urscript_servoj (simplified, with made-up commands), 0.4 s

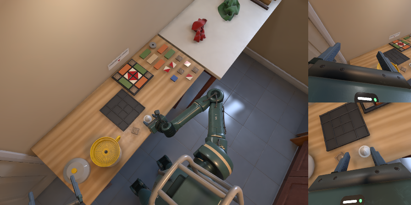R joints 85 53 -105 138 -147 80 94, 419 -169 87, 65 2 -76, 2 -100 0, 62. L joints 11 83 48 137 -97 74 15, 374 319 469, 96 -17 -24, -25 -89 -38, 110. Torso joints 411. Base. Camera 235 83 1144, 22 -31 -93, -65 -76 9
right: servoj([1.4837, 0.9274, -1.8278, 2.4160, -2.5711, 1.3901, 1.6326])
right: rq_move(112)
left: servoj([0.1989, 1.4535, 0.8348, 2.3882, -1.6925, 1.2990, 0.2624])
left: rq_move(0)
set_torso([0.411])
set_base([0.000, 0.000, 0.0000])

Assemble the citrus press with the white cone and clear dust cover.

right: servoj([1.4789, 0.9579, -1.8509, 2.4086, -2.5944, 1.3764, 1.6488])
left: servoj([0.1999, 1.4584, 0.8350, 2.3851, -1.6897, 1.2979, 0.2634])
set_torso([0.410])
